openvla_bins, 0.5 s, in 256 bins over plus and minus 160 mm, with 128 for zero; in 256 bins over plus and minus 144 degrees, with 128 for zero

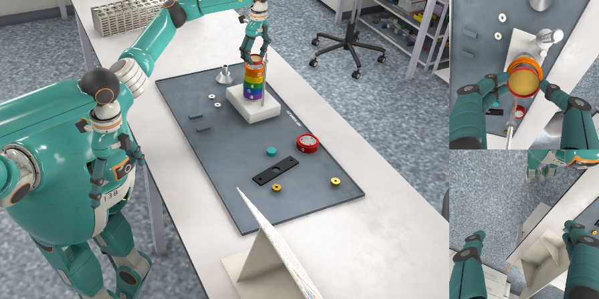R -231 63 1060, -1 76 65, 45 -58 68, 126, tips 0 -75 146, 12 74 147, -12 74 147. L 108 -328 1738, -2 76 65, 75 -42 51, 48, tips 0 33 146, 12 -32 146, -12 -32 147. Base. Camera 1108, 1 -76 -65

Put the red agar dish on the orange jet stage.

128 128 128 128 128 128 255 128 128 128 128 128 128 128 128 128 128 136 136 128 128 128 68 128 128 128 128 128 128 128 128 128 128 128 128
